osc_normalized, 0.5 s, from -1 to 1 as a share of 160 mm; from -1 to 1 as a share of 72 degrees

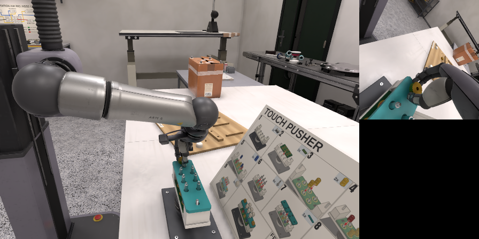R 418 -307 863, 0 -1 -100, -7 100 -1, 20, tips 12 24 104, 20 56 105, 5 58 105, -8 34 48. Base. Camera 300 -837 1220, 18 90 -39, 98 -19 2

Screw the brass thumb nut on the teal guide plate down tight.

[0.000, 0.002, -0.003, 0.006, 0.006, -0.758, 0.88, 0.005, -0.006, 0.001, 0.003, -0.008, 0.001, 0.003, -0.011, -0.004, 0.000, 0.006, -0.006, 0.000, 0.000, 0.000]
